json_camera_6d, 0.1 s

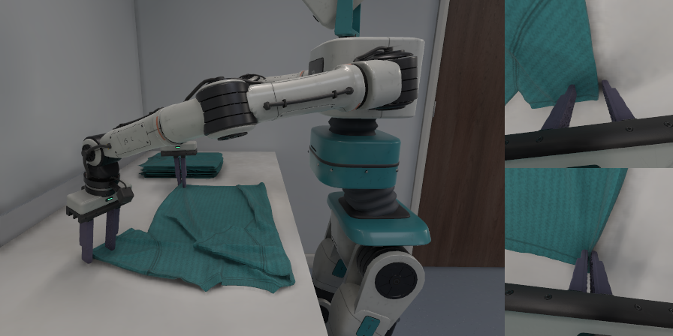R -272 64 1243, 2 97 26, -100 4 -5, 6. L -359 193 752, -22 89 40, -47 26 -85, 51. Base. Camera 399, 1 -97 -26
{"right": {"position": [-0.272, 0.064, 1.243], "rotation": [0.057, 0.255, -0.965, -0.998, 0.036, -0.049], "gripper": 0.006}, "left": {"position": [-0.359, 0.193, 0.752], "rotation": [0.856, 0.371, -0.359, -0.467, 0.259, -0.845], "gripper": 0.051}, "base": [0.000, 0.000, 0.000]}

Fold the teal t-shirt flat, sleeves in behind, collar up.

{"right": {"position": [-0.271, 0.066, 1.244], "rotation": [0.057, 0.256, -0.965, -0.998, 0.039, -0.048], "gripper": 0.007}, "left": {"position": [-0.359, 0.193, 0.753], "rotation": [0.856, 0.371, -0.359, -0.467, 0.259, -0.846], "gripper": 0.051}, "base": [0.000, 0.000, 0.000]}
